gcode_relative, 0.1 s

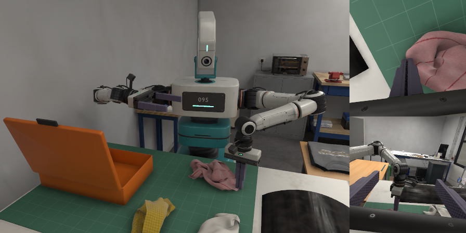R 379 -104 333, 23 97 -3, 97 -23 0, 126. L 417 177 13, 0 -1 -100, -36 -93 1, 2. Base. Camera 1317 96 629, -92 -19 -34, -19 98 -1

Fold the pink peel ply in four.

T2 G91 G1 X-0.4 Y-1.4 Z8.0 A0.0 B0.0 C0.0 S5.3
